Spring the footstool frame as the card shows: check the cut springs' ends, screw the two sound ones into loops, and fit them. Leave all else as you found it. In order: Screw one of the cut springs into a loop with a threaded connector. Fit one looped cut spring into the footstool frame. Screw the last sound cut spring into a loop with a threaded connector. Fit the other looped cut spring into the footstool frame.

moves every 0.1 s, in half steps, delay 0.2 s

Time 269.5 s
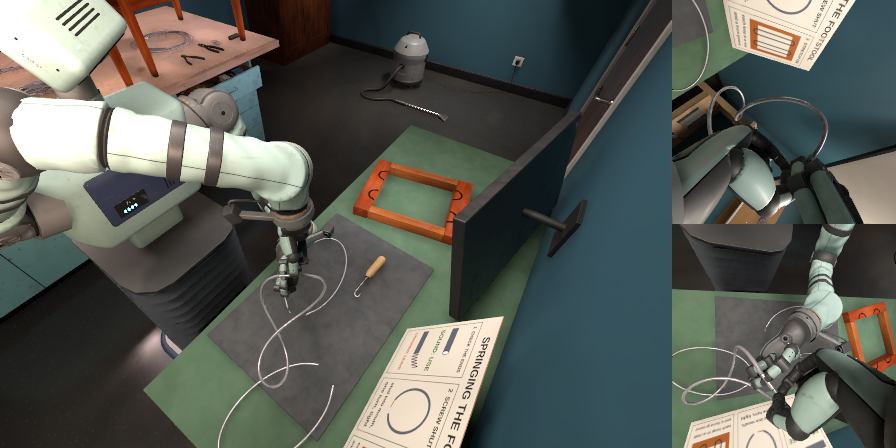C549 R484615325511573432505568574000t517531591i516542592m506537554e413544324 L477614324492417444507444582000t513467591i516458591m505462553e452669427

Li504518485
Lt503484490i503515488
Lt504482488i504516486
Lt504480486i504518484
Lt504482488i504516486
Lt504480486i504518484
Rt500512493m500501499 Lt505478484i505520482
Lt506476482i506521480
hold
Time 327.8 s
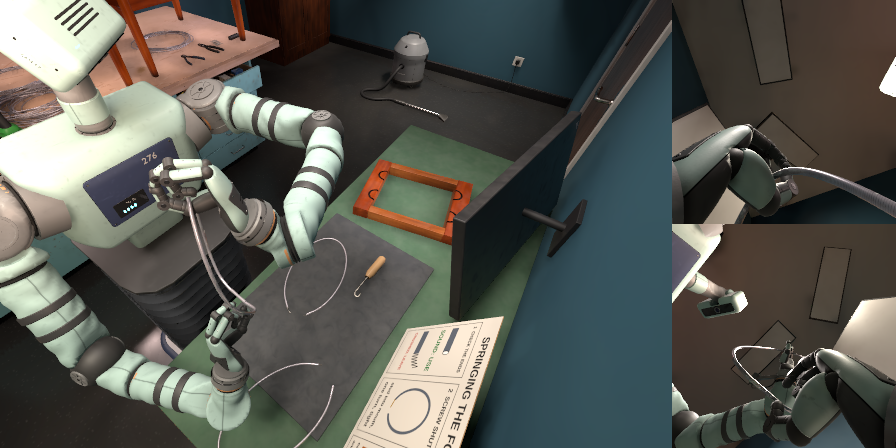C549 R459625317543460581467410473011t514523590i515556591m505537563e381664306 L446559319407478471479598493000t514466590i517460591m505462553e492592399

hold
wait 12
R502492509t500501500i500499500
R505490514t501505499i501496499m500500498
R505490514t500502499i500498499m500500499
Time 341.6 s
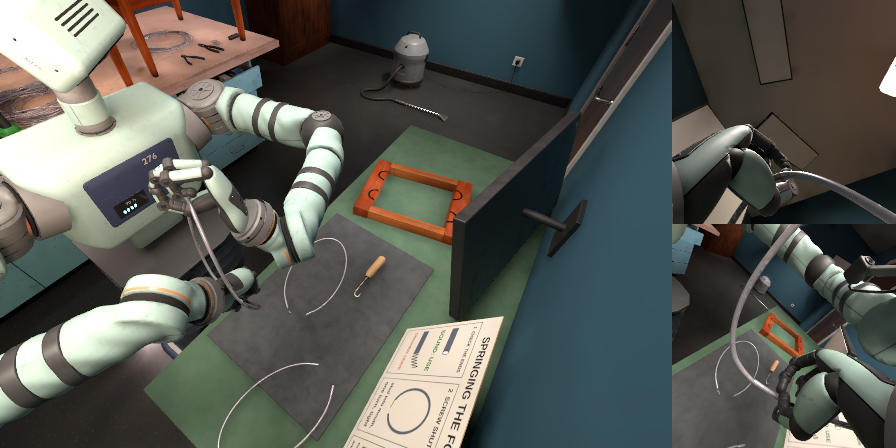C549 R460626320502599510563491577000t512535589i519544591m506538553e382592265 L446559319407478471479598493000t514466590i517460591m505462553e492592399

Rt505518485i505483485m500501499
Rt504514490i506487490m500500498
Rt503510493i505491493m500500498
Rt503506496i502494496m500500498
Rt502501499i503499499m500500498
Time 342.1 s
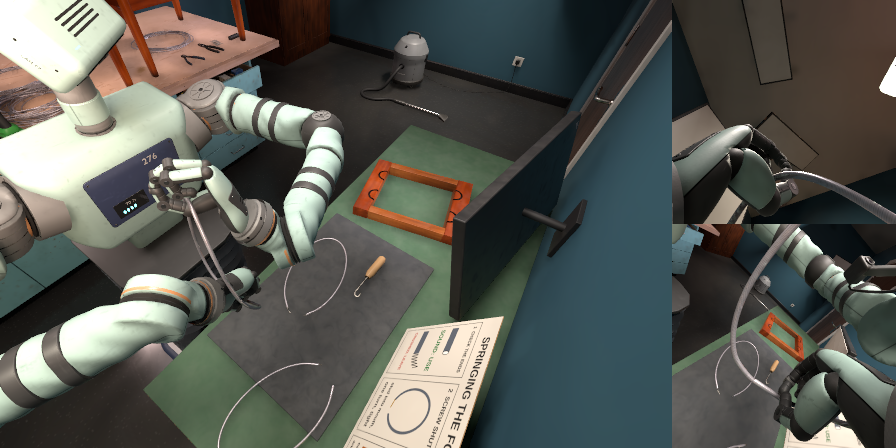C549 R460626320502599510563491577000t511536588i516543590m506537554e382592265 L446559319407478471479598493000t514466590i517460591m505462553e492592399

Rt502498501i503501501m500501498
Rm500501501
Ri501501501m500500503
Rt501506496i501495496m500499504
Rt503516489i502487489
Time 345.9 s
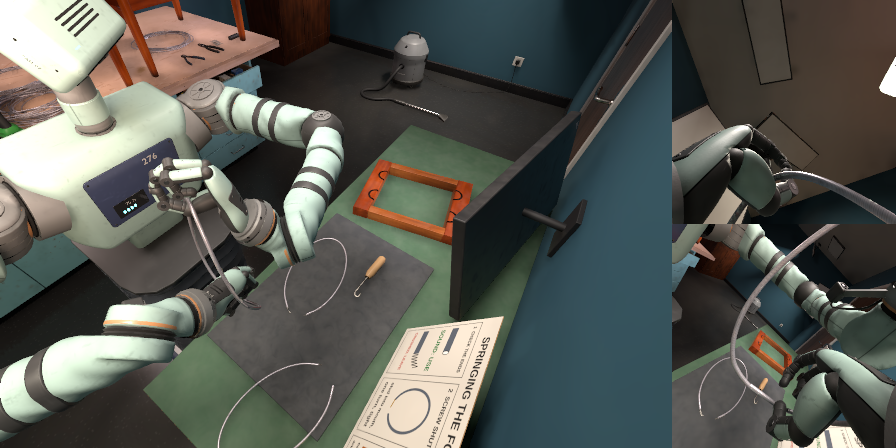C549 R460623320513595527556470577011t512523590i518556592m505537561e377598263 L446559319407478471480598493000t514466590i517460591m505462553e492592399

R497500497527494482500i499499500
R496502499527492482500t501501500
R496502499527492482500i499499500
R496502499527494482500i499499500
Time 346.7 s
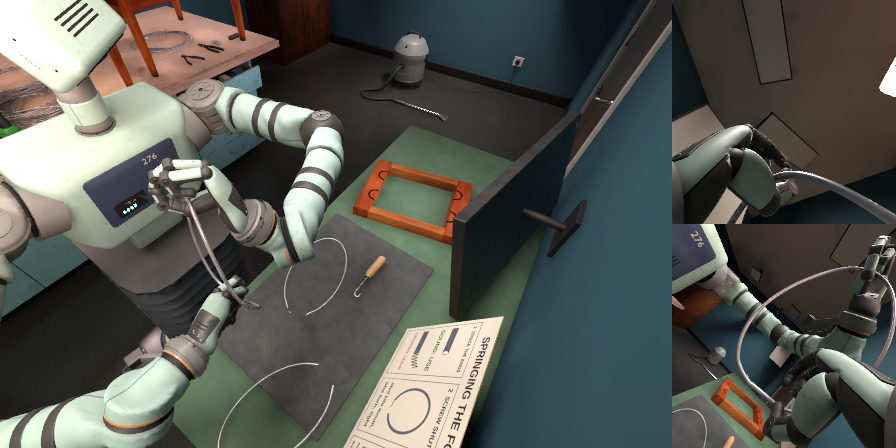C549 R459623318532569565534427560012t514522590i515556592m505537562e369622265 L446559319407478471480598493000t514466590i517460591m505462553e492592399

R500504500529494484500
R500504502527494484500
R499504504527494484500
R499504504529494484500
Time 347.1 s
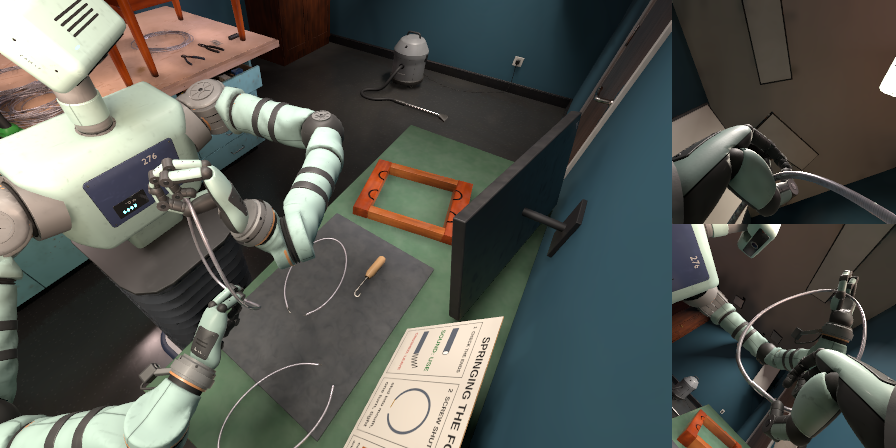C549 R459623318536548580521412543011t514523590i514556591m505537562e370634271 L446559319407478471480598493000t514466590i517460591m505462553e492592399

R499504504529494484500
R501504504524496485500
hold
R499498504502500499500
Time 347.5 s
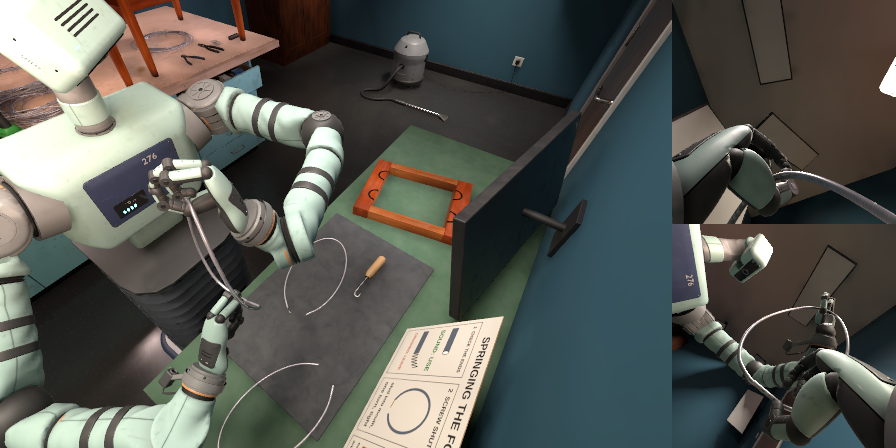C549 R459624318537525589508403524011t514523590i514556591m505537562e372644278 L446559319407478471480598493000t514466590i517460591m505462553e492592399

hold
hold
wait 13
R502498511t500501500i500499500
R504500517t500503499i500497499
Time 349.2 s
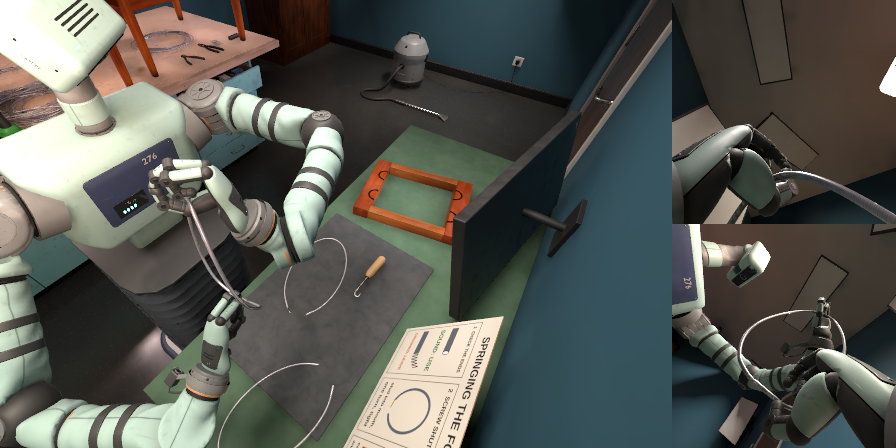C549 R460624318538521590506402521011t514523590i514556591m505537562e373646280 L446559319407478471479598493000t514466590i517460591m505462553e492592399

R506500518t500501500i500498500
R504500517t500504498i501495498m500500499
R502498511t501510496i502490496m500500497
Rt500501500i500499500m500500501
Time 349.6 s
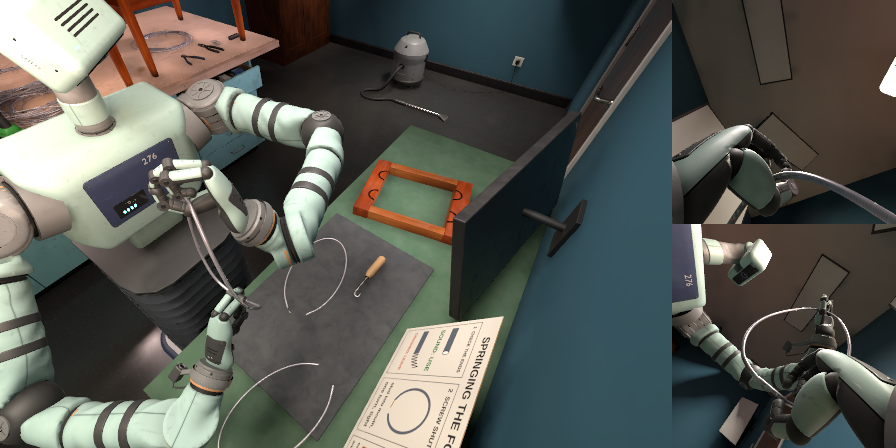C549 R461625321538521590506402521008t515525590i515554591m505537562e374647281 L446559319407478471479598493000t514466590i517460591m505462553e492592399

Rt500504499i500496499m500500499
Rt500498503i500500503m500500502
Rt500501502i500497502
Rt500502502i500497502
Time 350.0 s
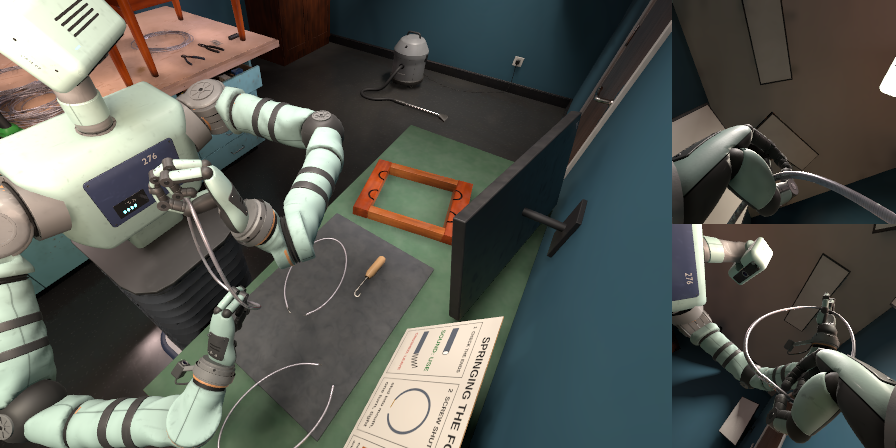C549 R461625322538521590506402521001t515529589i515550590m505536561e374647281 L446559319407478471479598493000t514466590i517460591m505462553e492592399

Rt500504501i500496501
Rt500504500i501495500
Rt500502499i501497499
Rt501509495i502490494m500500498
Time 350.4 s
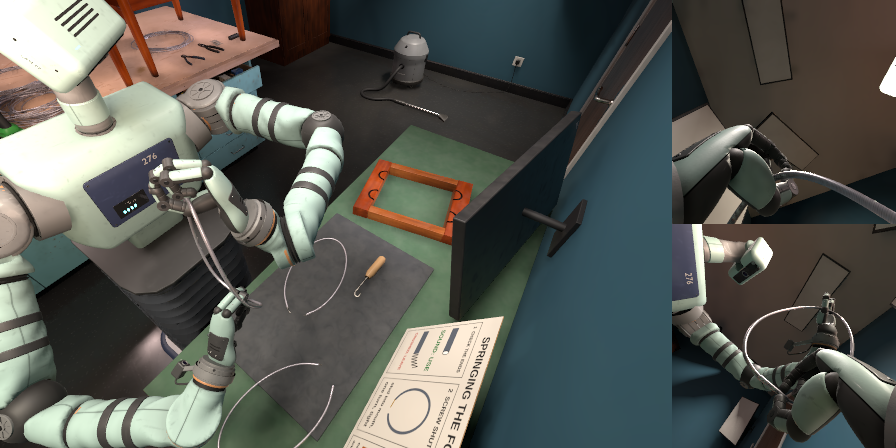C549 R461625322538521590506402521000t515531591i515546593m505536562e374647281 L446559319407478471479598493000t514466590i517460591m505462553e492592399

Rt501510494i502491493
Rt501510494i502490493m500500497
Rt501511494m500500497
Ri502489493
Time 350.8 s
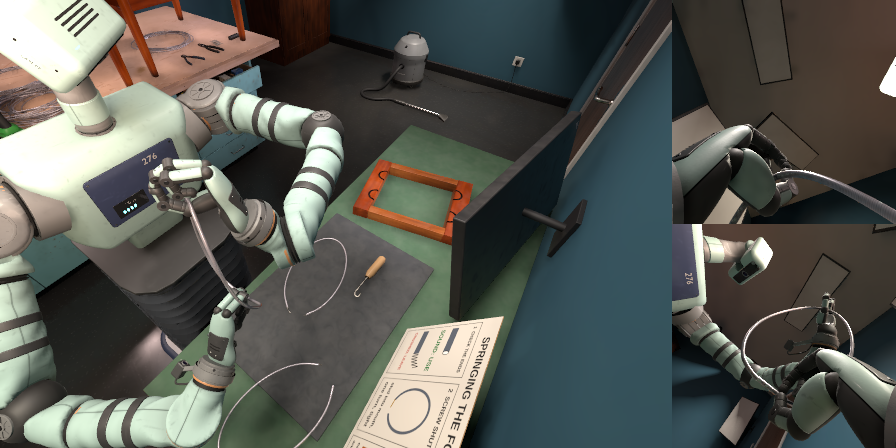C549 R461625322538521590506402521000t515533590i516544592m505536561e374647281 L446559319407478471479598493000t514466590i517460591m505462553e492592399

Rt502512493i503489492m500500498
hold
Rt502513492i503487491
hold
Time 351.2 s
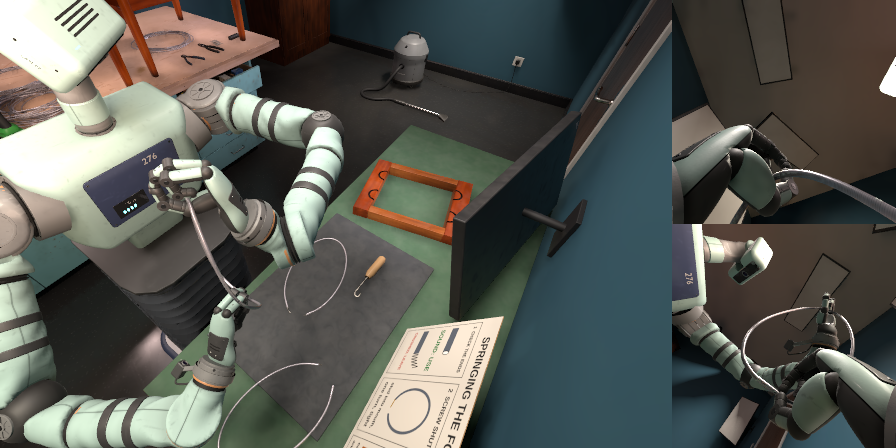C549 R461625322538521590506402521000t515533590i516544592m505536558e374647281 L446559319407478471479598493000t514466590i517460591m505462553e492592399

hold
Rt502514491i503486489m500501499
hold
Rt502515490i503485488m500500498
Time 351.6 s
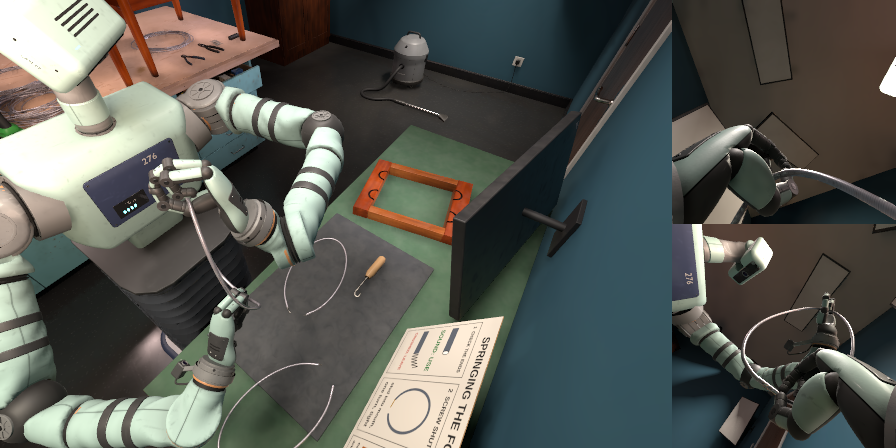C549 R461625322538521590506402521000t515533590i516544592m505536557e374647281 L446559319407478471479598493000t514466590i517460591m505462553e492592399

hold
Rt502516489i503484487m500500499
hold
Rt503517489i504483487
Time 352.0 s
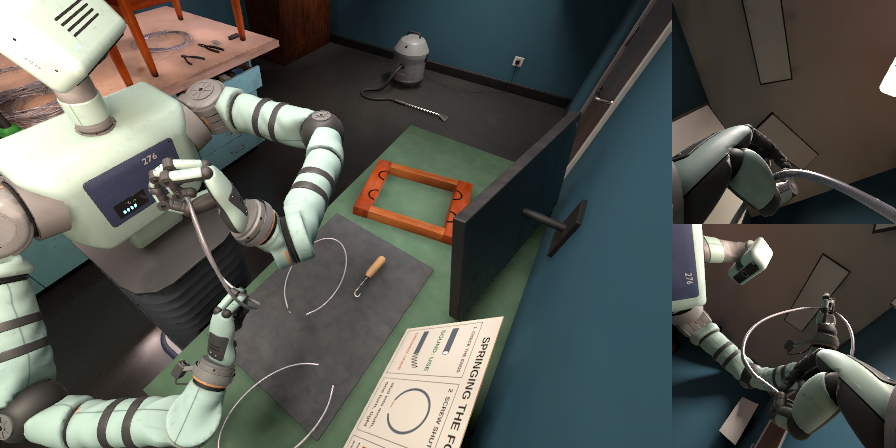C549 R461625322538521590506402521000t515533590i516544592m505537556e374647281 L446559319407478471479598493000t514466590i517460591m505462553e492592399

hold
Rt503518488i504482485m500500499
R499498504498500501500
R499498504490502506500t503519487
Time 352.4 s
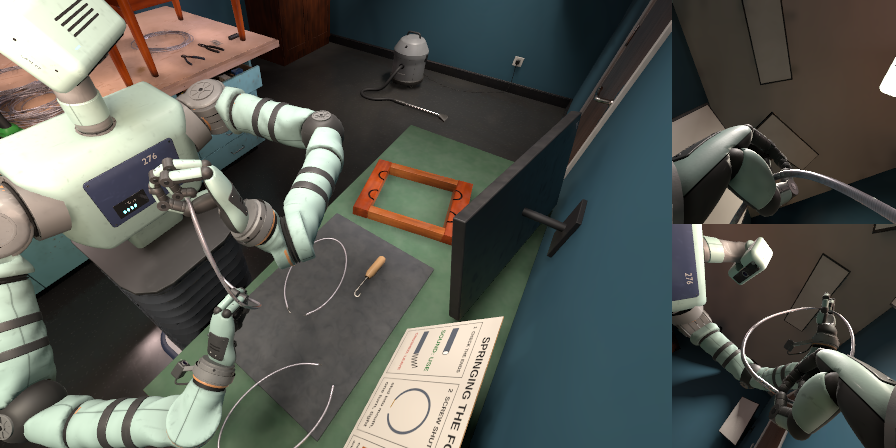C549 R461625322538521590506402521000t515533590i516544592m505537555e374647281 L446559319407478471479598493000t514466590i517460591m505462553e492592399

R499496504481502510500i505481484
R498496501478502513500t504520486i505481483
R498496501478502513500
R500494502476502513500t504521485i505480482m500501499
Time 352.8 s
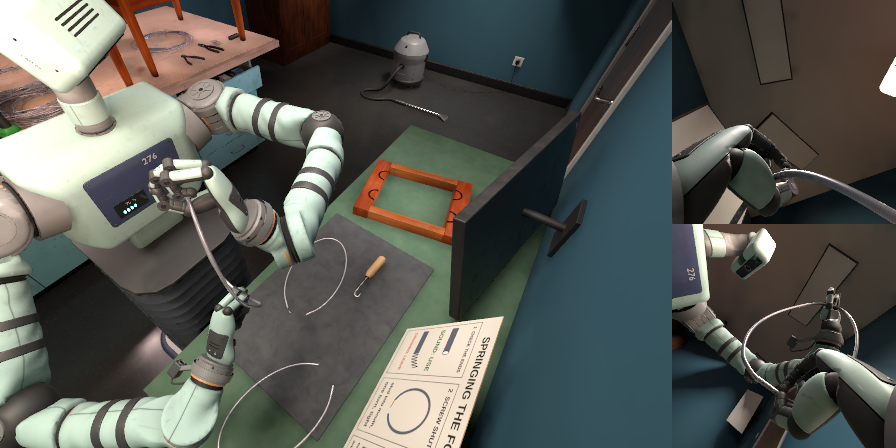C549 R461625322537530588510405528000t515534590i516544592m505537554e373645278 L446559319407478471479598493000t514466590i517460591m505462553e492592399

R499494504476500513500e503466480
R499496504478500513500t504521484i505480482
R499496504476502513500t504522483
R499496504476502513500
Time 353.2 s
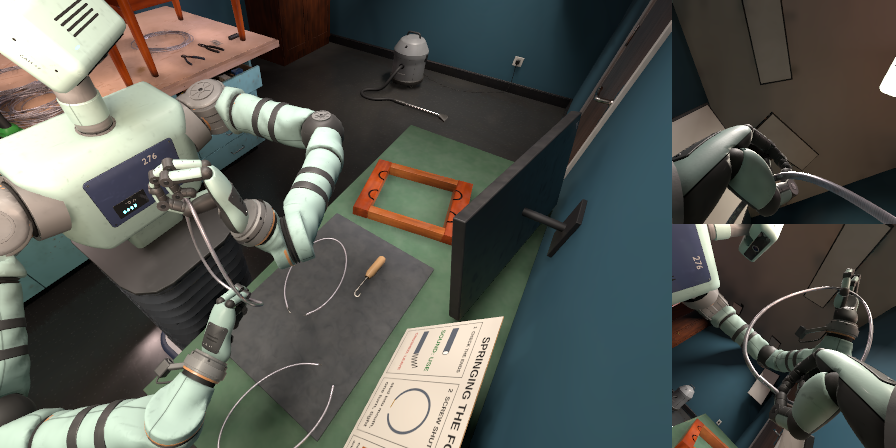C549 R461626322534548581520412544000t515534591i516543591m505538554e372637273 L446559319407478471479598493000t514466590i517460591m505462553e492592399

R500496502478502513500
R500496502478502513500
R499496504478502513500
R499496504486500507500
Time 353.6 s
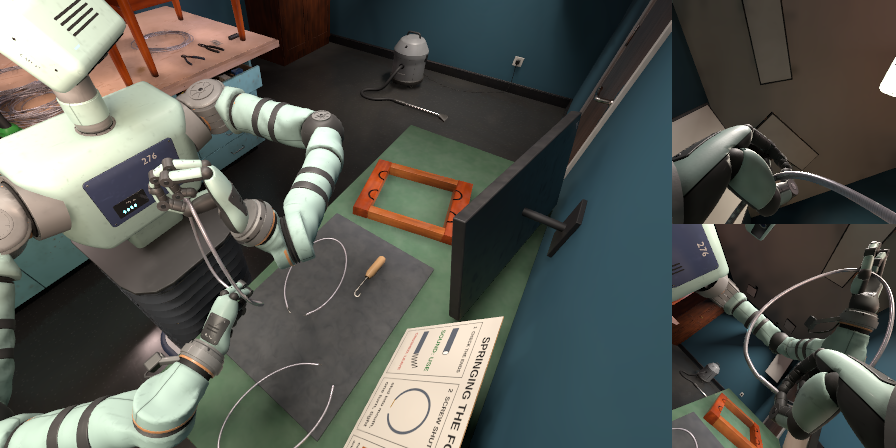C549 R461626322529564571529424558000t515534591i516543591m505538553e373628269 L446559319407478471479598493000t514466590i517460591m505462553e492592399

hold
hold
hold
hold
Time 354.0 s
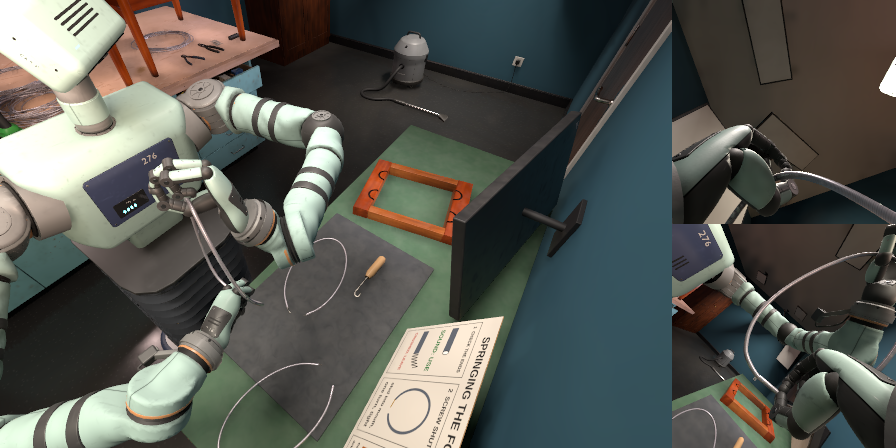C549 R461626321526573563533432565000t515534591i516543591m505538553e373622266 L446559319407478471479598493000t514466590i517460591m505462553e492592399

hold
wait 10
R498494501490502508500
R498492500478502513500
R498492501476502513500t505522482m500500499
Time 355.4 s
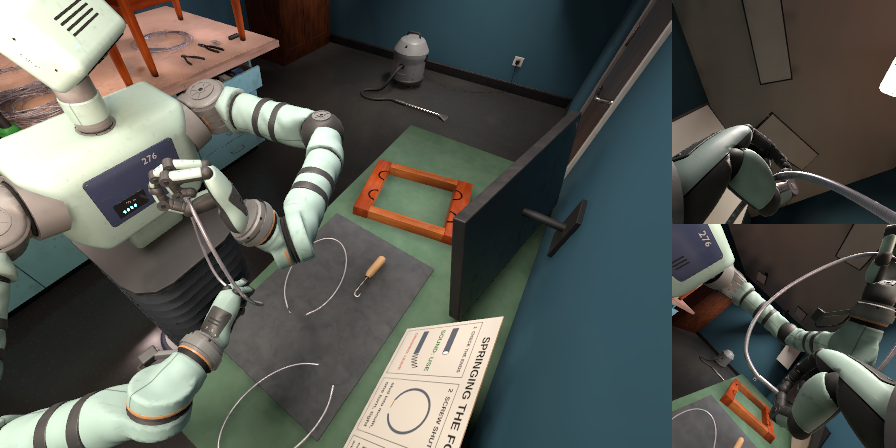C549 R461626321525574563534433566000t515534591i516543591m505538553e374621266 L446559319407478471479598493000t514466590i517460591m505462553e492592399

R499494504476502513500
R501494504476502515500
R501494504476500513500
R499496504476500513500
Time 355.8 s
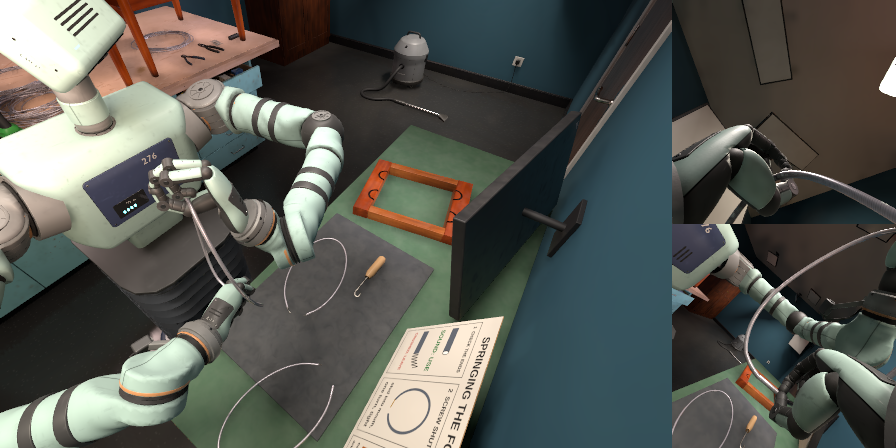C549 R460626321519585550541447575000t515534591i516543591m505538553e375613264 L446559319407478471479598493000t514466590i517460591m505462553e492592399

R499496504476502515500
R499496504476502515500
R499496504479502511500
R499496504486502507500
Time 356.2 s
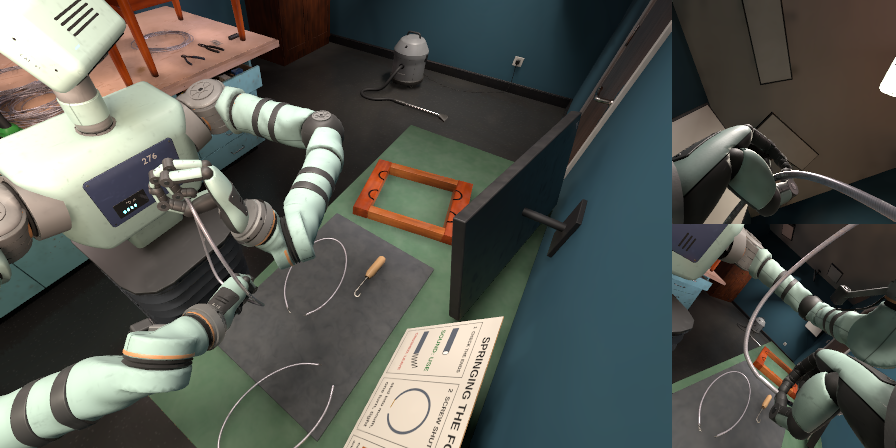C549 R460626321509594533546466582000t515534591i516543591m505538552e379603264 L446559319407478471479598493000t514466590i517460591m505462553e492592399

hold
hold
hold
hold
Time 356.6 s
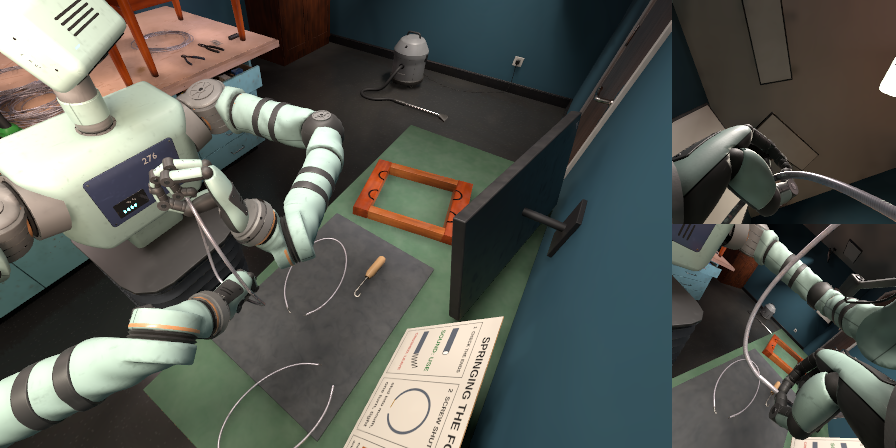C549 R460626321504597523549478585000t515534591i516543591m505538552e382598265 L446559319407478471479598493000t514466590i517460591m505462553e492592399

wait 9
Rt505522481i505481484
hold
hold
hold
hold
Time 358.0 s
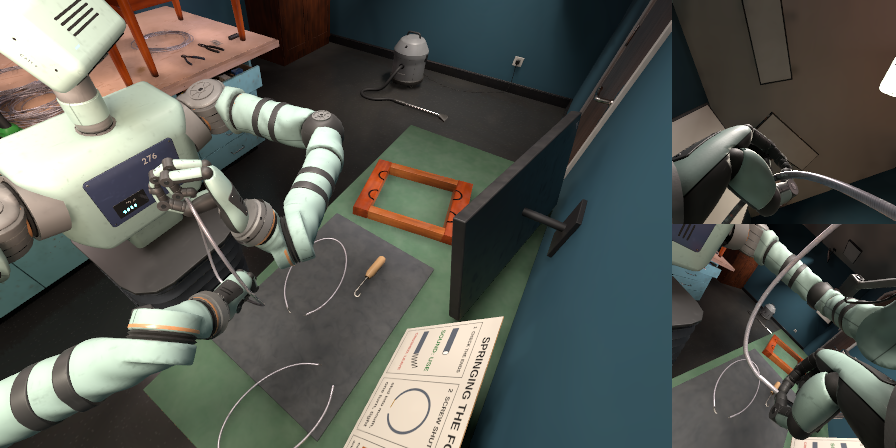C549 R460626321504597523548478585000t515534591i516543591m505538552e382598264 L446559319407478471480598493000t514466590i517460591m505462553e492592399

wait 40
Rt505522480i505481485
hold
hold
hold
R499496504493500504500
R499496504488500507500
R501496504486500507500
R499498504488502507500
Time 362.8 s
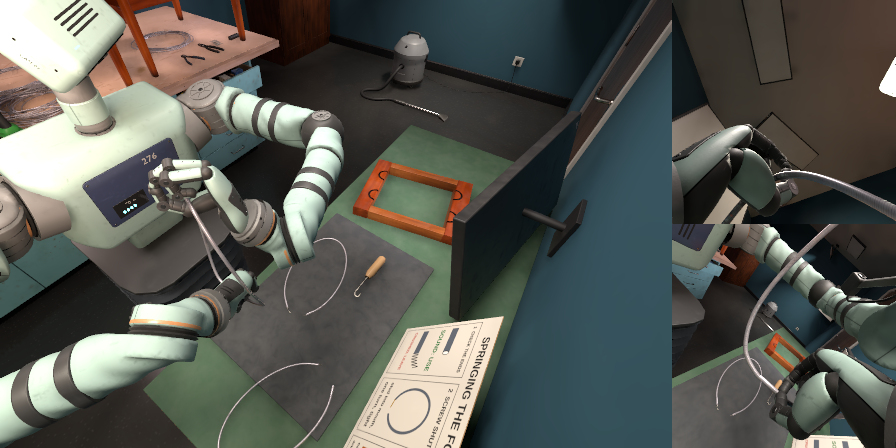C549 R460626321502598520549481585000t515534591i516543592m505538552e383597265 L446559319407478471480598493000t514466590i517460591m505462553e492592399

R500496502493502504500
hold
hold
R497498503
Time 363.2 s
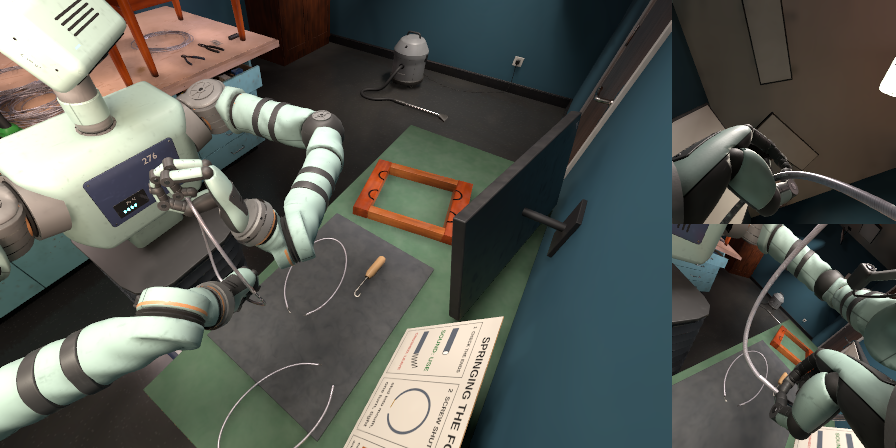C549 R460626320498599513550489586000t515534591i516543592m505538552e385593266 L446559319407478471479598493000t514466590i517460591m505462553e492592399

hold
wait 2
Rt503517486i503486490
Rt501506497i501495498
Rt500499500i500501500
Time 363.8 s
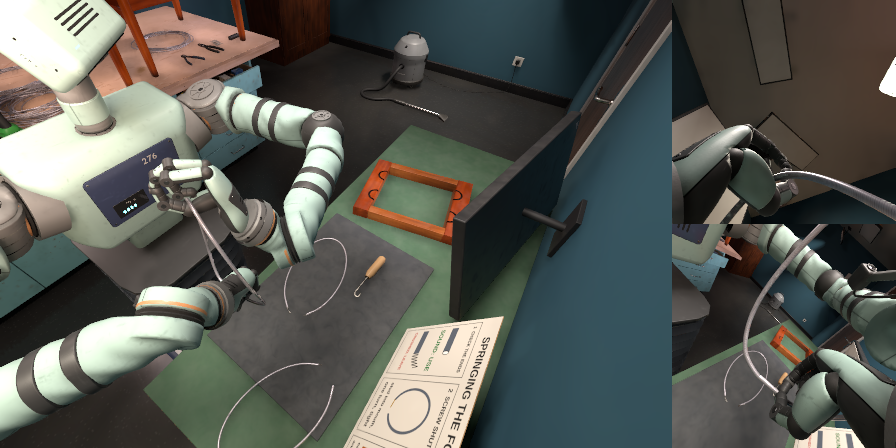C549 R460626321498599513550489586000t515534591i516543592m505538552e385593266 L446559319407478471479598493000t514466590i517460591m505462553e492592399

Rt500498500
Ri500501499
Rt500498500i499502500
Rt500494500i499507500m500499502
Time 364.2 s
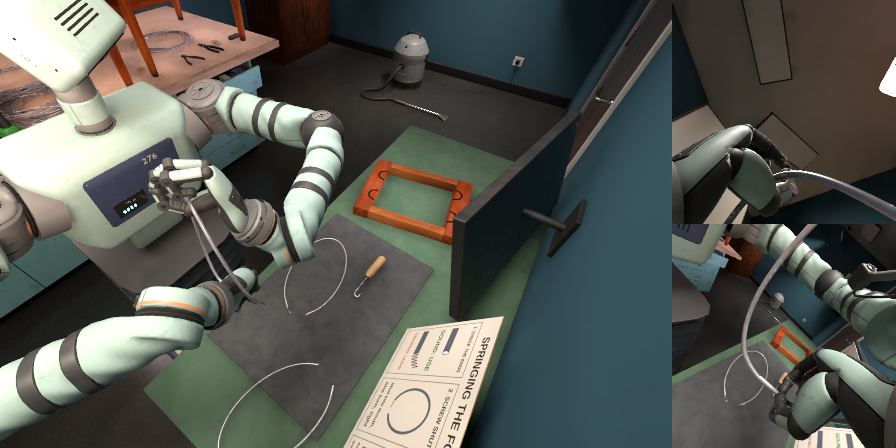C549 R460626320498599513550489586000t515533591i516545592m505538552e385593266 L446559319407478471479598493000t514466590i517460591m505462553e492592399

Rt500489500i499512500m500499506
Rt500491499i499510499m500498506
Rt499495500m500499506
Rt500498500m500500505
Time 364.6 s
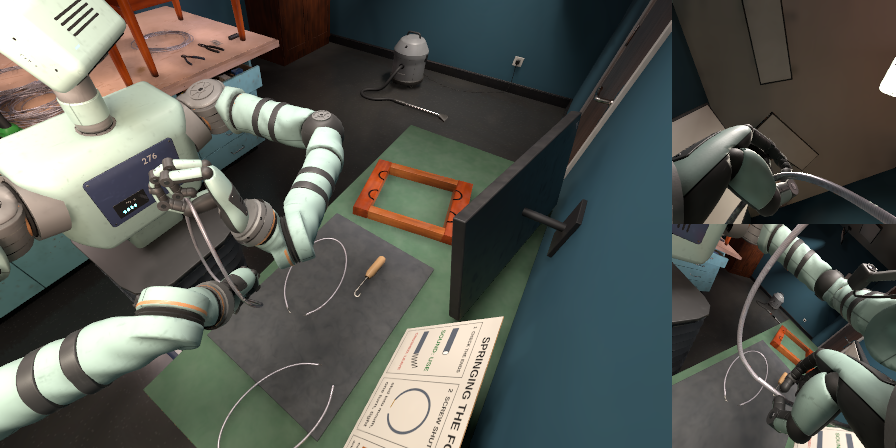C549 R460626321498599513550489586004t515527591i515551592m505537555e385593266 L446559319407478471479598493000t514466590i517460591m505462553e492592399

hold
hold
hold
R498494501502500499500
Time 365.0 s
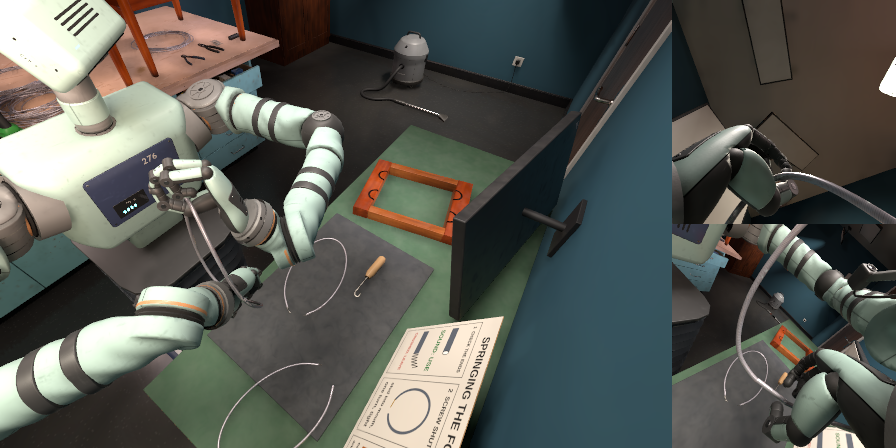C549 R460626321498599513550489586012t515522591i514557591m505536562e385593266 L446559319407478471479598493000t514466590i517460591m505462553e492592399

R497484497513498491500
R496472493524498485500
R493470488529496484500
R490470481530494485500
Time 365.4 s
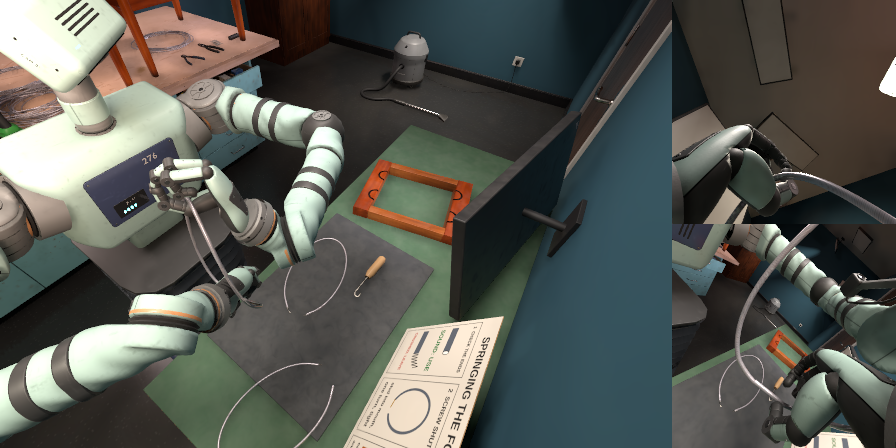C549 R460624320502598520549481585013t515522591i514557591m505537562e383594265 L446559319407478471479598493000t514466590i517460591m505462553e492592399

R487468470530492485500
R480468462529494484500
R474474457529500484500
R466480453527506484500
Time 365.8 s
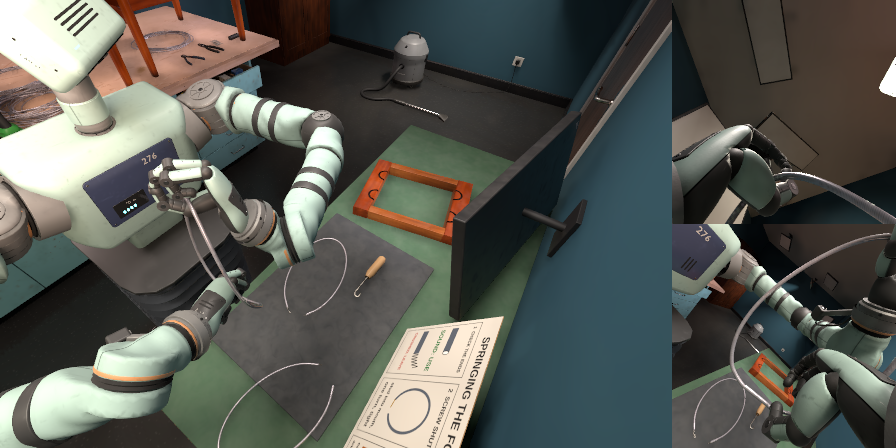C549 R458617315512590542541457580013t515522591i514557591m505537562e377601263 L446559319407478471480598493000t514466590i517460591m505462553e492592399

R457490455520516484500
R451500457513524487500 L497504503500498498500
R448506461509528490500 L489532503504492491500
R451510463504532491500 L481558502507486481500
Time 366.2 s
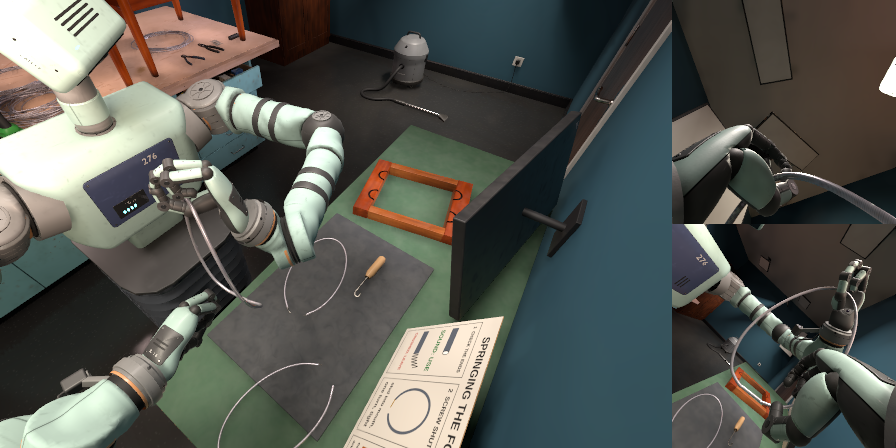C549 R451614304527579555541439567013t515522591i514557591m505537562e363607261 L446559319407478470480598493000t514466590i517460591m505462553e492592399

R453510464501532494500 L479568501507484479500
R451510463501532496500 L478570499509484482500
R451512463501532496500e414488522 L475570494509486482500
R452512460500532498500e422488526 L471568493509486482500
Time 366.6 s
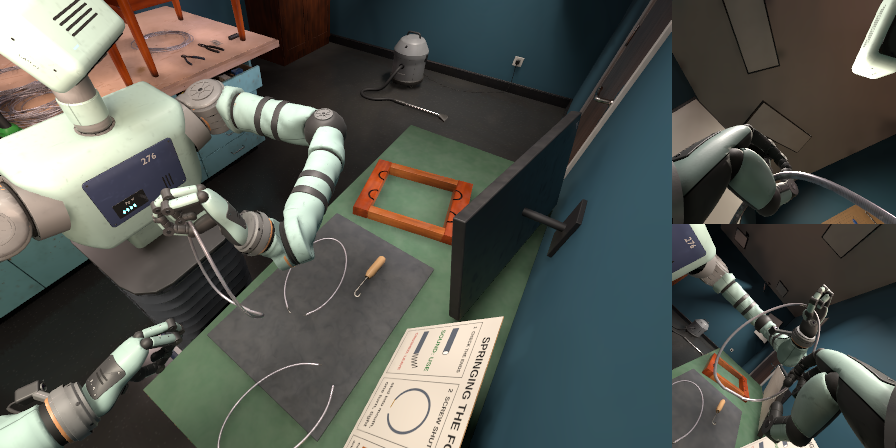C549 R439616293547575547554434552013t515522591i514557591m505537562e335606263 L441575317409493458494600497000t514466590i517460591m505462553e494593403

R449516455500532498500e423478531 L469568492511486482500
R448520452498532500500e424482535 L467566490511488482500
R445524447500532500500 L465566490508490483500
R442528443500532500500 L466566488508490485500
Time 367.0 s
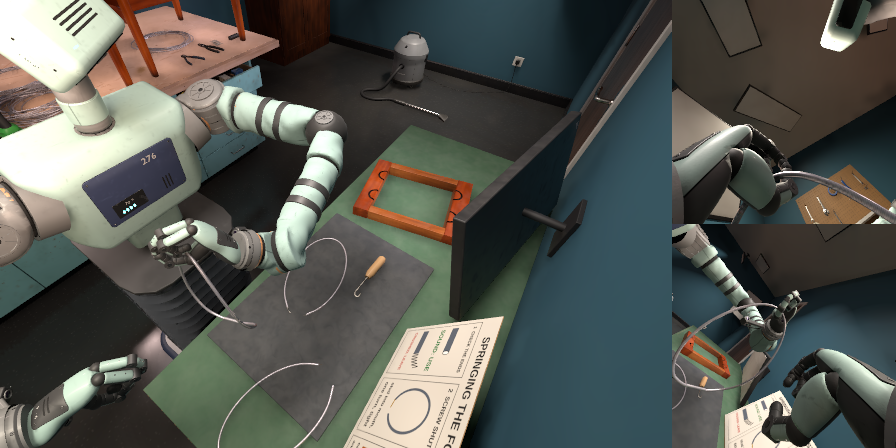C549 R429620284558574535563433539013t515522591i514557591m505537562e321603268 L435589315414507450505600504000t514466590i517460591m505462553e494594403

R442532441500530500500 L466566488510488486500
R442532441500530500500 L468564488510488486500
R441534445500532502500 L467566490510490486500e494510484
R442536449501534502500 L469568490512490484500
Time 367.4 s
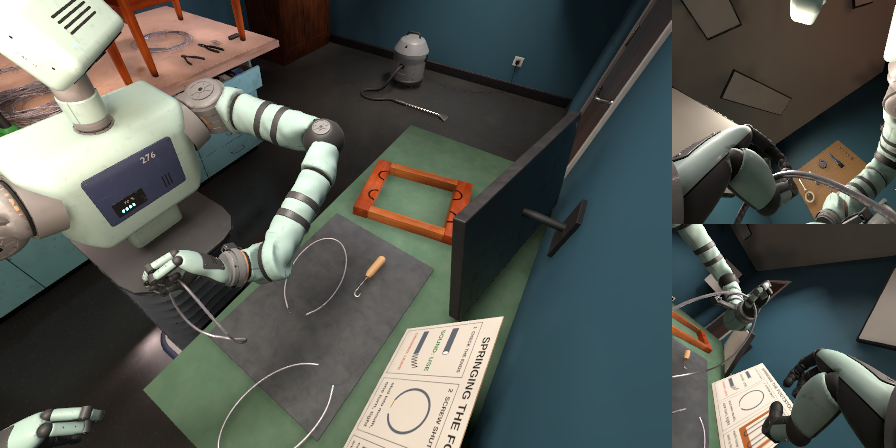C549 R417626270565574520570432522013t515522591i514557591m505537562e307604277 L428605311420519444516598511000t514466590i517460591m505462553e493597401

R449538457500534500500 L473568493512488484500
R458532469500530500500 L476568496510488486500
R477518486500518500500 L478570497510490486500
L482572498512490486500
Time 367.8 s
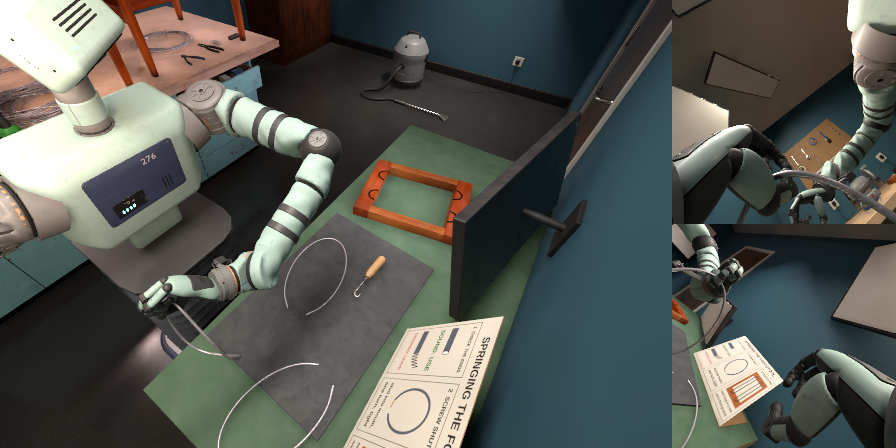C549 R405635258567574503574433504013t515522591i514557591m505537562e296609287 L422622308427532439525595521000t514466590i517460591m505462553e491601398

L486574499513488487500
L493568504513488487500e494524499
R500496502 L508546525511490488500e508506518
L525526543511492490500
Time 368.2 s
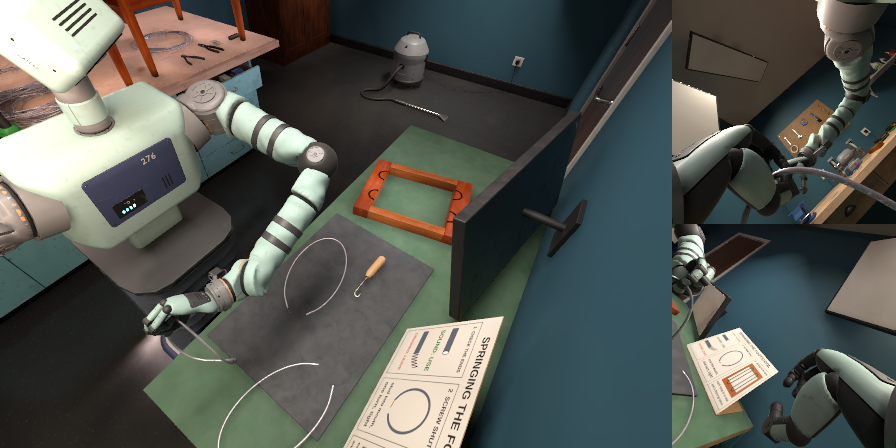C549 R404637257567574500574433500013t515522591i514557591m505537562e294610289 L418639307436545437532589532000t514466590i517460591m505462553e490609396

L533522549511492490500
L534522547511492488500
L532524545511494488500
L530528544511494490500
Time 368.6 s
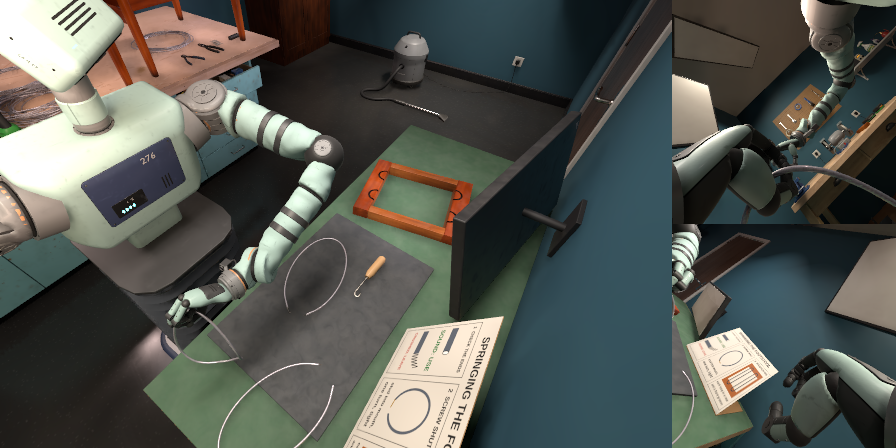C549 R404637257567574500574433500013t515522591i514557591m505537562e294610289 L424647316444555437536584541000t514466590i517460591m505462553e493609404

L528530544513494491500
L527530542515494489500e512514552
L527534540515494489500e508530560
L527536540513494489500e506522553
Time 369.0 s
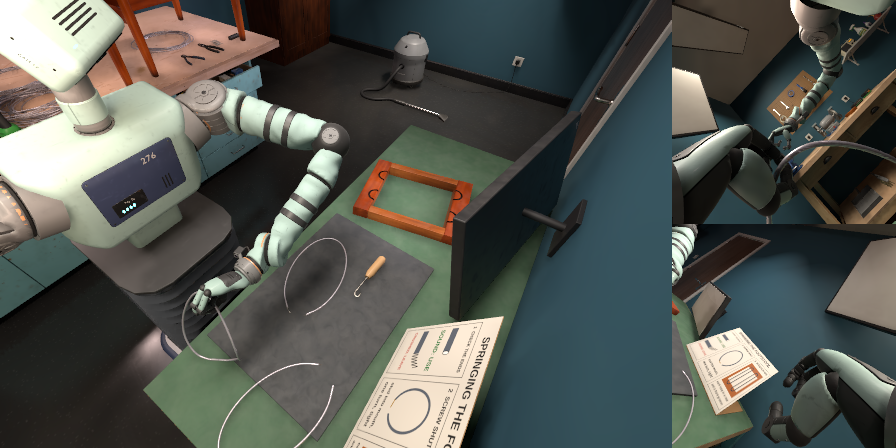C549 R404637257567574500574433500013t515522591i514557591m505537562e294610289 L431654325453565440540576551000t514466590i517460591m505462553e497607413

L525538539515494487500e502512542
L524540537517494488500e502506533
L521540534517496488500e502504525
L521544532517498488500e501504521
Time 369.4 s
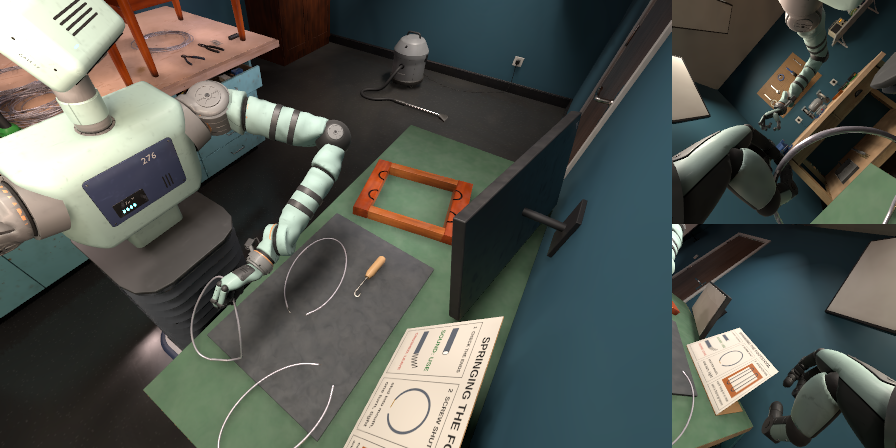C549 R404637257567574500574433500013t515522591i514557591m505537562e294610289 L438664334462575446544566561000t514466590i517460591m505462553e498613426

L522546530517500488500e499500512
L518548529517500488500
L516548527518500486500
L515550524520500486500
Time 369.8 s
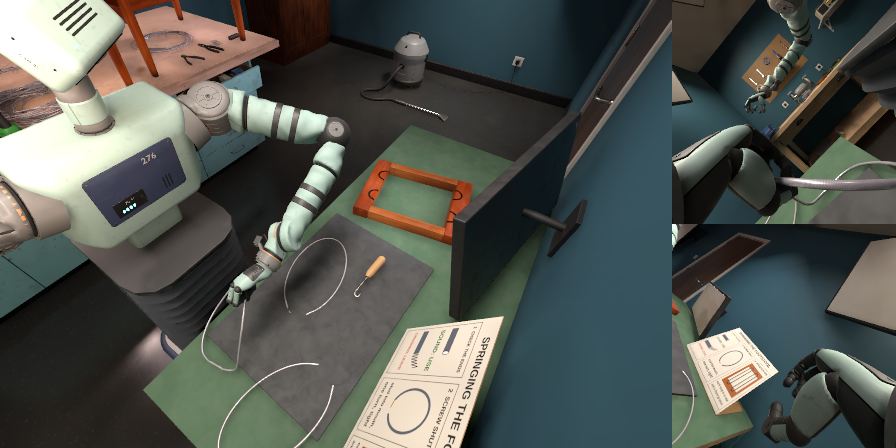C549 R404637257567574500574433500013t515522591i514557591m505537562e294610289 L443675341470585457548553570000t514466590i517460591m505462553e498614431

L513552522520500486500
L512552519520502486500
L510552517520502486500
L509554514520500486500
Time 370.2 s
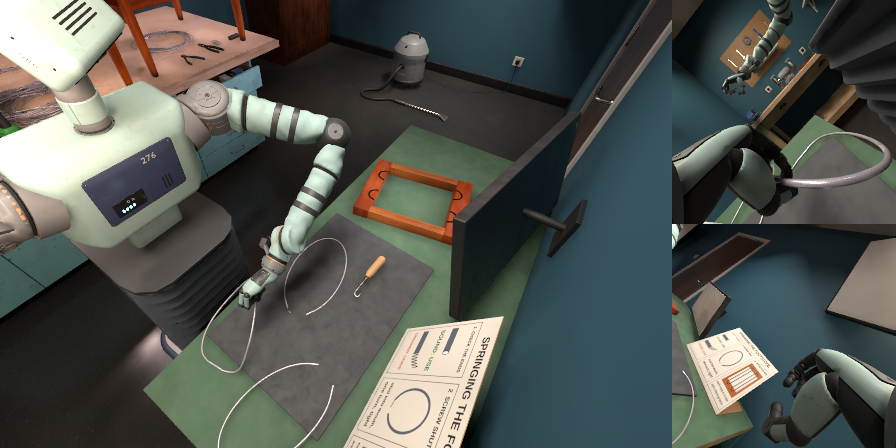C549 R404637257567574500574433500013t515522591i514557591m505537562e294610289 L446687346479593470553537576000t514466590i517460591m505462553e498613429

L507548514520500484500
L505538512520500484500
L504520507513500489500
hold
